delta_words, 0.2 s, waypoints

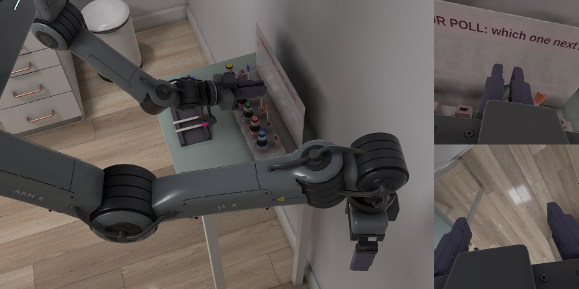R 176 806 415, 0 100 0, -7 0 -100, 94. L 40 1026 976, 92 24 30, 30 1 -95, 12. Base. Camera 1162, -6 79 61, 100 7 0

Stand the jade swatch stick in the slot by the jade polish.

L right 1 down 2 tipaway 0 open 15
